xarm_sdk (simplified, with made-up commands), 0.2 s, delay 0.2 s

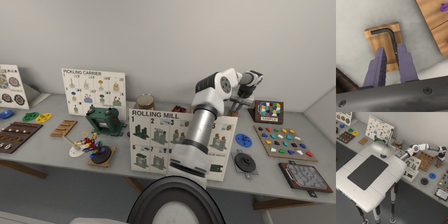R 826 -337 946, -1 0 -100, 32 95 -1, 18. Base. Head 9 46. Camera 250 12 1457, 69 10 -72, 15 -99 0
arm.set_servo_cartesian([825.8, -337.4, 945.6, -179.7, -0.2, 161.6])
arm.set_gripper_position(139)
base.move(0.0, 0.0, 0.0)
head.move(8.6, 45.7)

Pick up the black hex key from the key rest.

arm.set_servo_cartesian([825.3, -333.6, 911.6, -179.5, -0.7, 162.1])
base.move(-0.1, 0.2, 0.0)
head.move(8.4, 45.7)
